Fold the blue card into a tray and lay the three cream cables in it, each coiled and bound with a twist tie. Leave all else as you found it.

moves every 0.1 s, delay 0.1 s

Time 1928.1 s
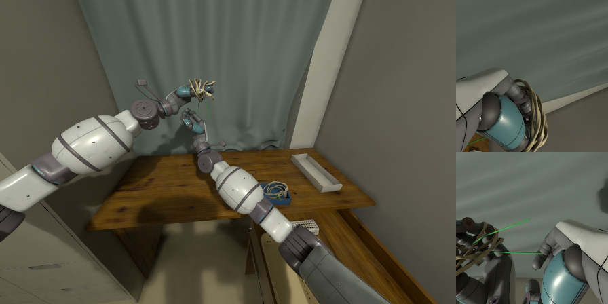C531 R451548414439421500500500600009t524538633i526579635m509555592e557623309 L481525410598478500500500400000t520447650i530434653m506433652e362575298 E500531

R502512496
R505513495
R506515493
R507516492
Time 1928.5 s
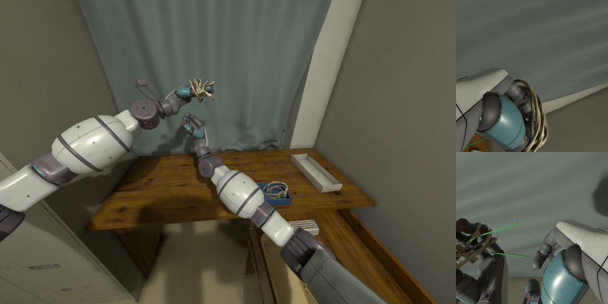C531 R452552413439421500500500600009t524538633i526579635m509555592e558625307 L481525410598478500500500400000t520447650i530434653m506433652e362575298 E500531

R509515493
R511515494
R514515495
R516514496
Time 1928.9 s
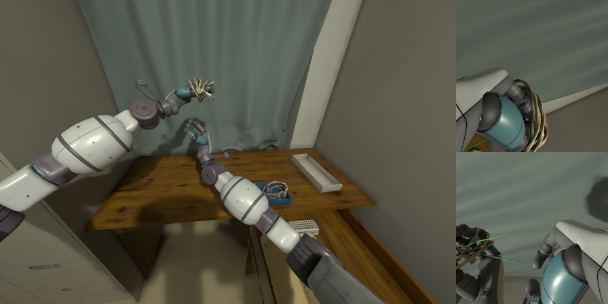C531 R456560409439421501500501600009t524538633i526579635m509555592e562628304 L481525410598478500500500400000t520447650i530434653m506433652e362575298 E500531

R519512498
R521513499
R523513500
R521512500
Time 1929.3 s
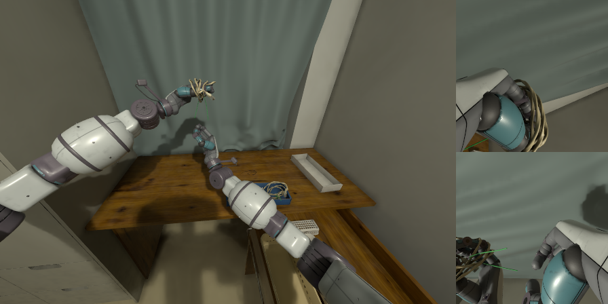C531 R463565409439421501500501600009t524538633i526579635m509555592e570630302 L481525410598478500500500400000t520447650i530434653m506433652e362575298 E500531

R513507500
hold
hold
hold
